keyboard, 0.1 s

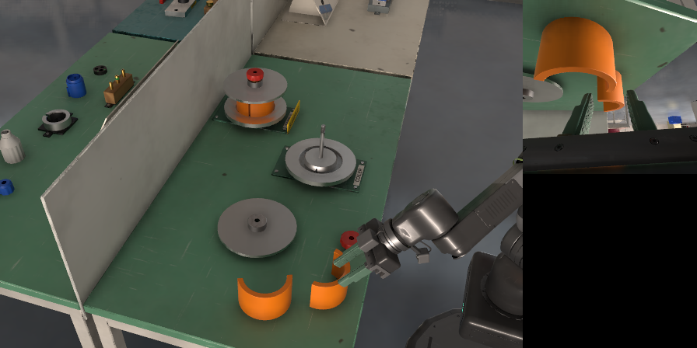R 168 916 744, -69 72 -5, 8 0 -100, 42. Base. Camera 1033, 0 66 76, 100 0 0

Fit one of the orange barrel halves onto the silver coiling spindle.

> a8 f10 s1
